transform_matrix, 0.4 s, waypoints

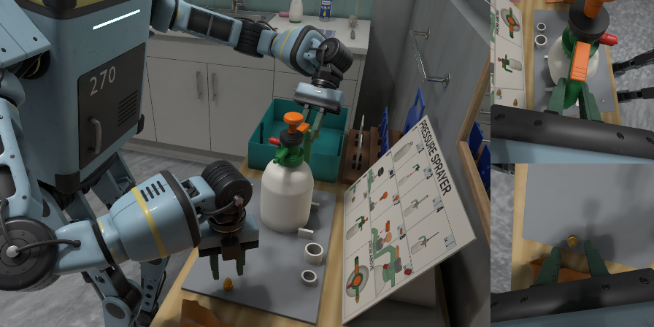R 438 -228 63, 0 1 -100, 87 50 0, 38. L 527 103 208, -16 -63 -76, -97 26 0, 21. Base. Camera 610 -708 651, -23 80 -55, 96 29 1
right matrix: -0.497 0.868 -0.003 0.438 0.868 0.497 0.011 -0.228 0.011 0.003 -1.000 0.063; gripper: 0.038
left matrix: -0.196 -0.967 -0.165 0.527 -0.736 0.256 -0.626 0.103 0.648 -0.001 -0.762 0.208; gripper: 0.021
base: 0.000 0.000 0.000

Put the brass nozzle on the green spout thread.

right matrix: -0.496 0.868 -0.005 0.439 0.868 0.496 0.011 -0.231 0.012 0.001 -1.000 0.024
left gripper: 0.008
